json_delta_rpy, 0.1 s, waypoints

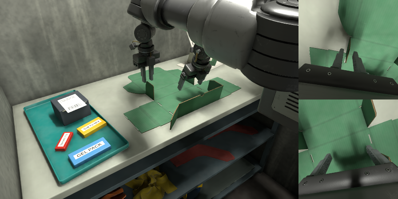R 563 -8 62, 38 -2 -92, -7 -100 -1, 100. L 666 155 97, 1 0 -100, 4 -100 0, 26. Base. Camera -78 560 523, 74 -40 -54, -50 -86 -4

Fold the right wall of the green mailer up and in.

{"right": {"position": {"x": -3.7, "y": -1.4, "z": -44.0}, "rotation": {"roll": -0.5, "pitch": -1.6, "yaw": 5.3}}, "left": {"position": {"x": 0.2, "y": -0.2, "z": -1.7}, "rotation": {"roll": 0.1, "pitch": 0.2, "yaw": -0.3}}}
